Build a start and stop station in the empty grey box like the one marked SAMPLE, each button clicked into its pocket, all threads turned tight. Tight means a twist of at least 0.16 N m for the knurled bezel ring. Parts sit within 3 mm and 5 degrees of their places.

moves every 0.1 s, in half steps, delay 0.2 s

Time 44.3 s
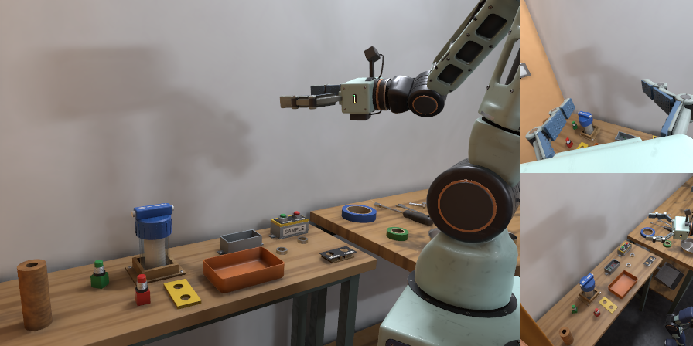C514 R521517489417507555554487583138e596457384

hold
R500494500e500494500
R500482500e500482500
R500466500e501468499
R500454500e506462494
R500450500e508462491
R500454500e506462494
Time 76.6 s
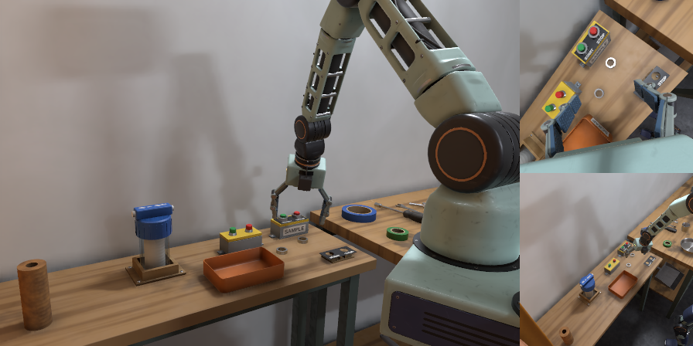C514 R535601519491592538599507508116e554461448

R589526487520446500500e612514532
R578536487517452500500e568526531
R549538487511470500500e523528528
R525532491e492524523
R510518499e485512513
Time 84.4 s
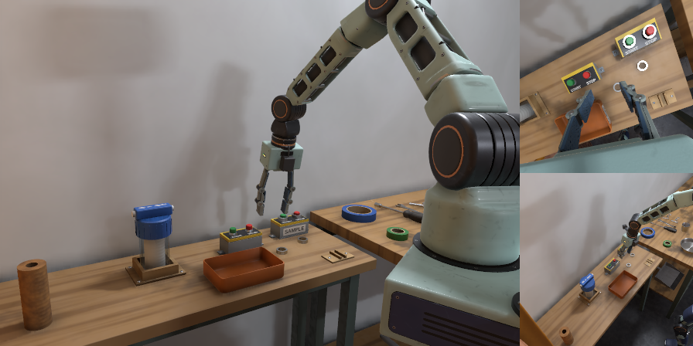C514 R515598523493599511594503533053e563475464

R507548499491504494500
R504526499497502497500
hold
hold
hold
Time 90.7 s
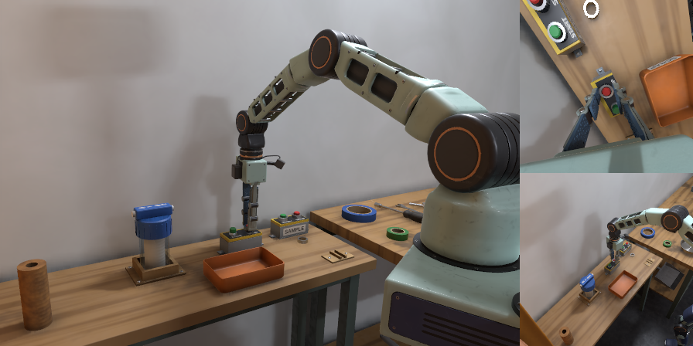C514 R496607530500600500515500401030e536495466

R500508500499612499500
R500508500499608499500
R501508499501610499500
R501508499501610499500
R500508500499610499500
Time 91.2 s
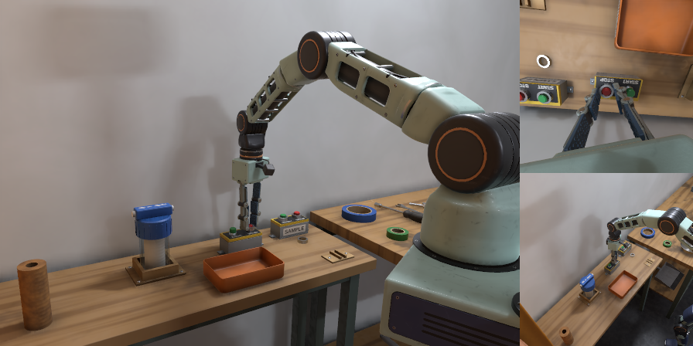C514 R495607530500600500423500437030e530495462

R500508500499612499500
R500508500500610500500
R501508499500612500500
R500506500500608500500
R500506500499608499500
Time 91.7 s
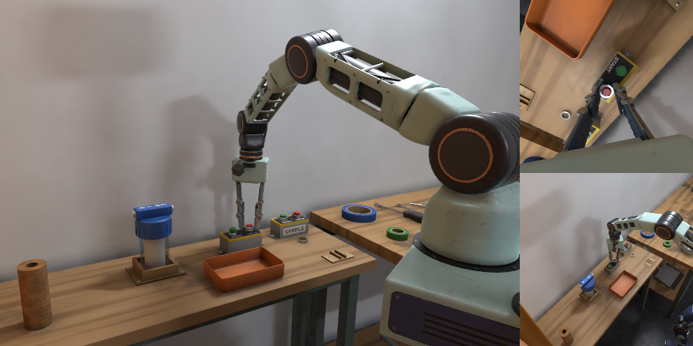C514 R495608530500600500406500534030e524496458

R500506500499612499500
R500506500500612500500
R500506500501610499500
R500506500501610499500
R500506500500610500500
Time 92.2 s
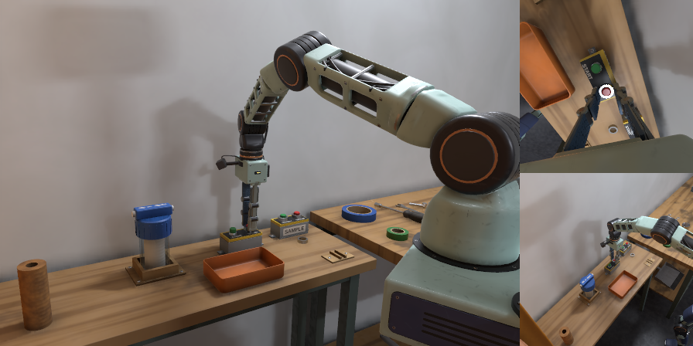C514 R495608530500600500480500598030e519499455

R501506501500602500500
R501506501500566500500
hold
hold
R500506500500502500500
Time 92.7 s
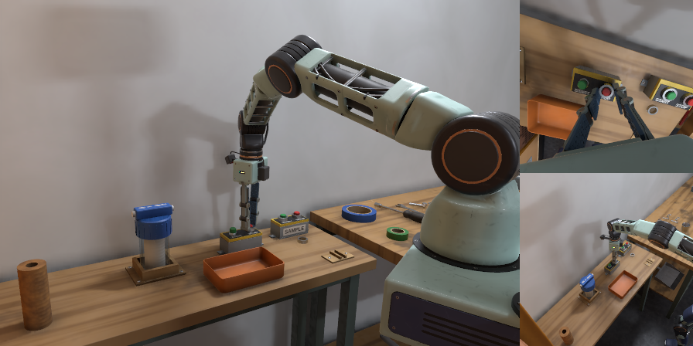C514 R495608530500600500547500588030e516501453

hold
hold
R501506501500500500510
R501506501500500500507
hold
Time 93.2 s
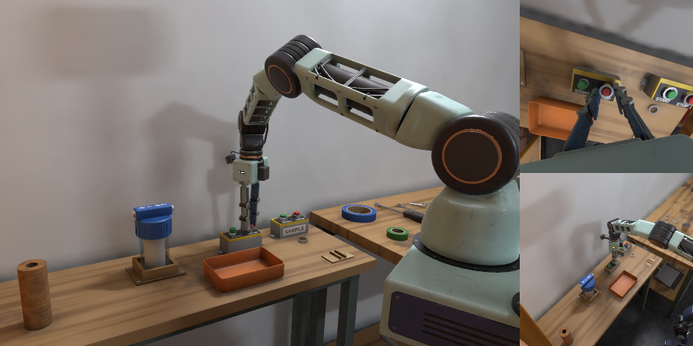C514 R495608530500600500548500588031e516501453

hold
R500498500500494500500
R500498500500454500500e500500500
R500500500500414500500
R499500499500394500500
